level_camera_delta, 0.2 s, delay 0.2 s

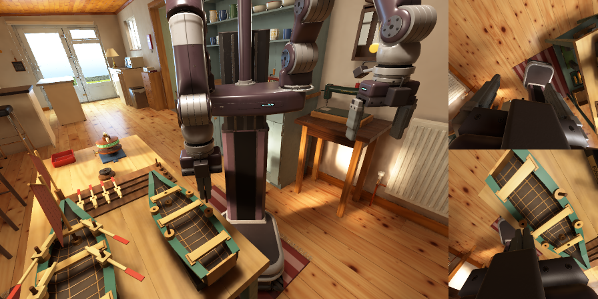R -70 341 421, 0 100 0, -99 0 -10, 6. L 351 210 453, 0 100 0, -100 0 4, 94. Base. Camera 519, -3 46 89, 100 6 0

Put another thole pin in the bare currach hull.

R501508499500500500501 L500500500 B500500500
